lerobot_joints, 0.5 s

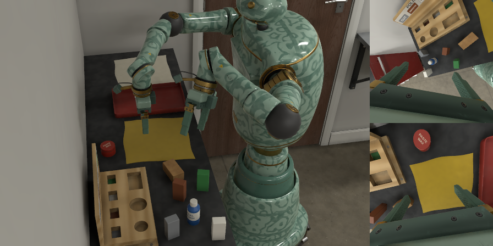R joints 110 -8 -104 61 -103 99 -144, 520 80 978, 0 -1 -100, 0 -100 1, 110. L joints 145 67 -107 134 145 -135 72, 391 337 1129, 31 34 -89, -56 -68 -46, 110. Torso joints 289. Base. Camera 613 1434 2047, -14 -77 -63, -98 17 0
{"right_j1.pos": 110.3, "right_j2.pos": -8.0, "right_j3.pos": -104.1, "right_j4.pos": 61.1, "right_j5.pos": -103.5, "right_j6.pos": 98.8, "right_j7.pos": -143.6, "right_grip.pos": 100, "left_j1.pos": 145.2, "left_j2.pos": 66.5, "left_j3.pos": -107.1, "left_j4.pos": 134.1, "left_j5.pos": 144.6, "left_j6.pos": -135.3, "left_j7.pos": 72.0, "left_grip.pos": 100, "t1.pos": 289.1, "forward.pos": 0.0, "left.pos": 0.0, "turn_left.pos": 0.0}

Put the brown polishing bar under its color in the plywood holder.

{"right_j1.pos": 110.3, "right_j2.pos": -8.0, "right_j3.pos": -104.1, "right_j4.pos": 61.1, "right_j5.pos": -103.5, "right_j6.pos": 98.8, "right_j7.pos": -143.6, "right_grip.pos": 100, "left_j1.pos": 147.1, "left_j2.pos": 67.6, "left_j3.pos": -114.4, "left_j4.pos": 132.0, "left_j5.pos": 140.5, "left_j6.pos": -128.8, "left_j7.pos": 100.3, "left_grip.pos": 100, "t1.pos": 289.0, "forward.pos": 0.0, "left.pos": 0.0, "turn_left.pos": 0.0}
